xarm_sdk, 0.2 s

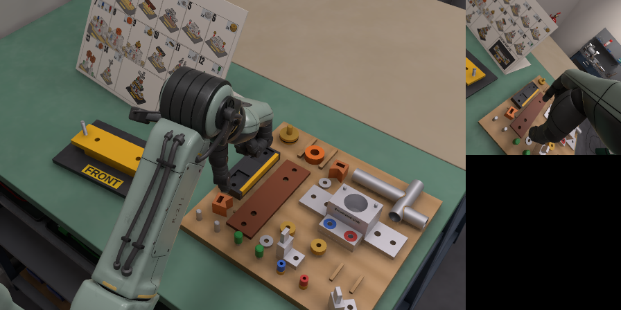R 570 -56 174, 0 -7 -100, 100 -5 1, 43, tips 20 12 149, 20 96 150, 8 52 90, -14 48 80. Base. Camera 15 -265 819, 64 25 -73, 36 -93 -1
arm.set_servo_cartesian([570.0, -55.9, 174.3, 179.7, 3.8, 87.1])
arm.set_gripper_position(319)
arm.move_thumb(19.8, 11.8, 148.8)
arm.move_index(19.6, 95.9, 150.0)
arm.move_middle(8.2, 52.5, 90.1)
arm.move_ring(-13.7, 48.0, 79.8)
base.move(0.0, 0.0, 0.0)

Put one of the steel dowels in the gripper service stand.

arm.set_servo_cartesian([567.3, -48.9, 163.3, 179.6, 5.4, 89.1])
arm.set_gripper_position(217)
arm.move_thumb(19.8, 21.8, 148.8)
arm.move_index(19.6, 84.9, 150.0)
arm.move_middle(8.2, 52.5, 90.0)
arm.move_ring(-13.7, 48.0, 79.7)
